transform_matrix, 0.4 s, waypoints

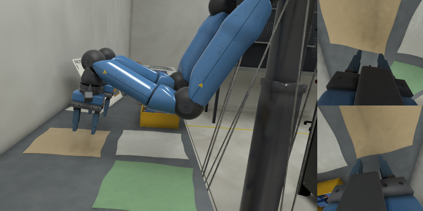R 558 -95 888, 12 0 -99, 99 2 12, 50. L 556 106 889, 12 0 -99, -99 -2 -12, 50. Base. Camera 332 923 1193, -2 -97 -25, -100 0 7
right matrix: -0.016 0.992 0.122 0.558 1.000 0.016 -0.002 -0.095 -0.004 0.122 -0.993 0.888; gripper: 0.050
left matrix: 0.021 -0.992 0.122 0.556 -1.000 -0.020 0.004 0.106 -0.002 -0.122 -0.993 0.889; gripper: 0.050
base: 0.000 0.000 0.000

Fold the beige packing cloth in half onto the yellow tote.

right matrix: -0.036 0.999 0.021 0.622 0.999 0.036 0.005 -0.087 0.004 0.021 -1.000 0.853
left matrix: 0.032 -0.999 0.016 0.617 -0.999 -0.032 -0.002 0.104 0.002 -0.016 -1.000 0.854
